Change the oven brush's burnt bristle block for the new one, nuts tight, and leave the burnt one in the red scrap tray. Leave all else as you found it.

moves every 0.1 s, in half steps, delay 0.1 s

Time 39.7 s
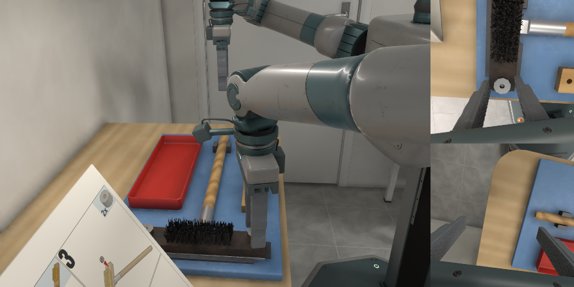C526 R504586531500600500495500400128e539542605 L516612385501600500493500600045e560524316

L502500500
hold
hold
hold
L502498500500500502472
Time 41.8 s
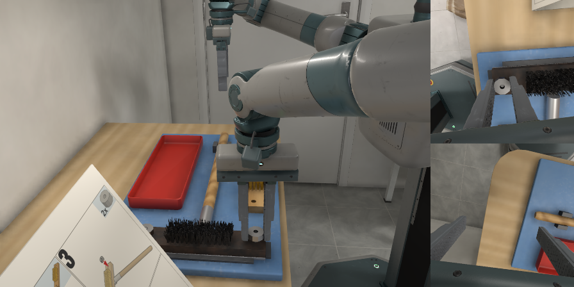C526 R504586531500600500495500400128e538542605 L516612385500600500400500502027e561518318

hold
hold
hold
hold
L502492500500508500500
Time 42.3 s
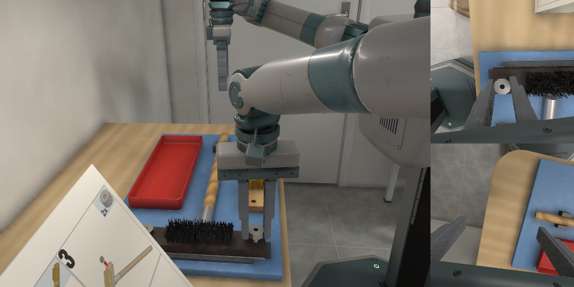C526 R504586531500600500495500400128e539542605 L516611385500600500400500498027e561517318

L502484500500516500500
L502474500500528500500
L501468504500538500500
L505468523500544500500
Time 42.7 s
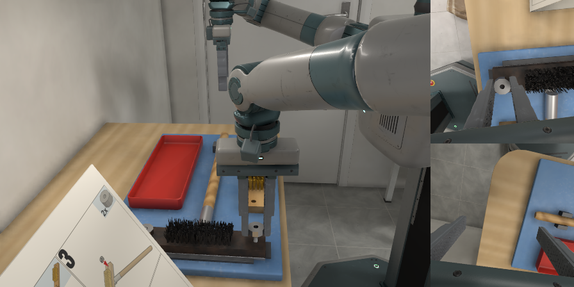C526 R504586531500600500495500400128e539542605 L516609385500600500400500507027e562517318

L506474547500548500500
L511492576500548500500e447484550
L512512594500548500500e430490562
L511534586500548500500e431502556
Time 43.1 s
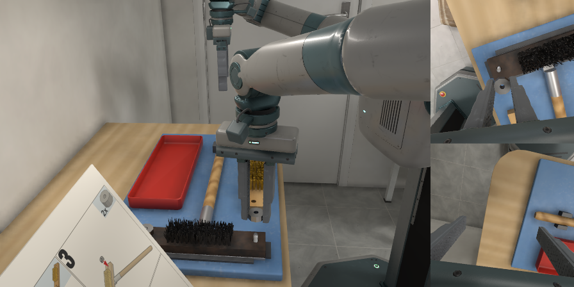C526 R504586531500600500495500400128e538542605 L517606392500600499405500531027e559515321

L508548564502548500500e440518543
L505556537502548500500
L504558515502548500500
L505550505502542500500
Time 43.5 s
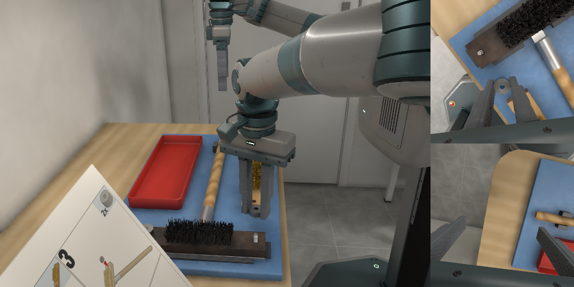C526 R504586531500600500495500400128e538542605 L518613402500600499416501554027e549516329

L504540500500534500500
L502524500500522500500
L502512500
hold
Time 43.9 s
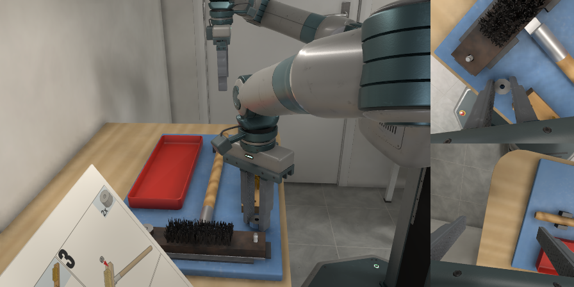C526 R504586531500600500495500400128e539542605 L518620402500600499427501568027e546520329

hold
hold
L502500498500500500518
hold
hold
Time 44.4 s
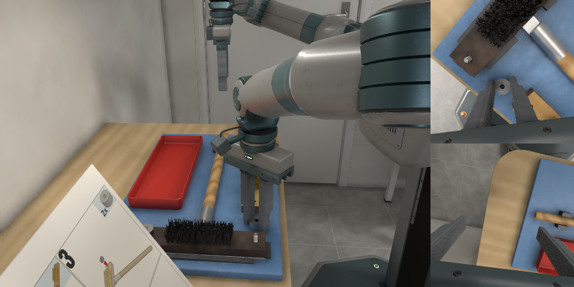C526 R504586531500600500495500400128e539542605 L518620403500600499428500569039e546521329

hold
L502492500500504500500
L502454500500526500500
L498416500500552502500
L484406496500584502500e517510480
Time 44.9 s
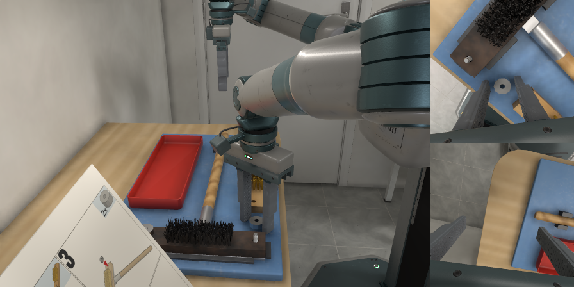C526 R504586531500600500495500400128e539542605 L518619403500600499430501571045e546520329

L471420492500610500500e501554472
L449444486500624498500e489572476
L428462481500632498500e483558488
L414472477500632500500
